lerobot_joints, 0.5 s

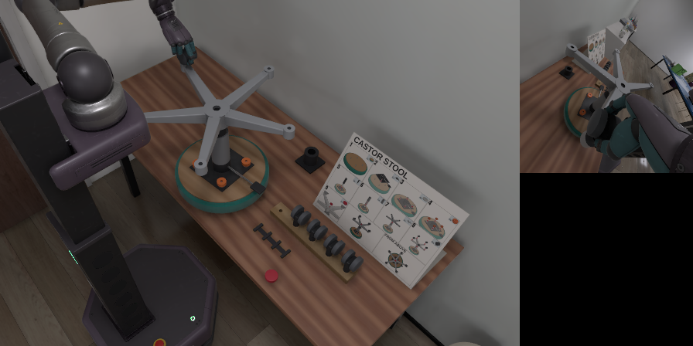R joints -82 85 -76 84 47 79 99, 465 233 396, 2 1 -100, -3 -100 -1, 38, tips 15 18 124, 24 65 126, 7 77 125, -10 43 56, -22 42 51. Torso joints 923. Base. Camera -189 -859 1307, 43 47 -77, 75 -67 1
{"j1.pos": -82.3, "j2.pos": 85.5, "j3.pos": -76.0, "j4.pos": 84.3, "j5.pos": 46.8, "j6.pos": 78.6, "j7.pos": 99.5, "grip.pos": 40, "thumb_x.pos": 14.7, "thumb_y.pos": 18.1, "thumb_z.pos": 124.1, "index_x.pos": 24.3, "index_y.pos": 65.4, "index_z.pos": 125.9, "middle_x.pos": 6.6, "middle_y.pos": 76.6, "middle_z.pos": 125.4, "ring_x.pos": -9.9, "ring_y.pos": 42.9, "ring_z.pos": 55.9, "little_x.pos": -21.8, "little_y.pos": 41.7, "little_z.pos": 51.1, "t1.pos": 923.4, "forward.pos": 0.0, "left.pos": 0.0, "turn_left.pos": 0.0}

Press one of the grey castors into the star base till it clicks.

{"j1.pos": -82.5, "j2.pos": 85.6, "j3.pos": -75.9, "j4.pos": 84.4, "j5.pos": 46.4, "j6.pos": 78.6, "j7.pos": 99.1, "grip.pos": 26, "thumb_x.pos": 14.8, "thumb_y.pos": 16.7, "thumb_z.pos": 124.1, "index_x.pos": 24.4, "index_y.pos": 66.2, "index_z.pos": 125.8, "middle_x.pos": 6.6, "middle_y.pos": 77.4, "middle_z.pos": 125.4, "ring_x.pos": -10.0, "ring_y.pos": 42.2, "ring_z.pos": 56.1, "little_x.pos": -21.3, "little_y.pos": 41.3, "little_z.pos": 51.4, "t1.pos": 923.4, "forward.pos": 0.0, "left.pos": -0.1, "turn_left.pos": 0.0}
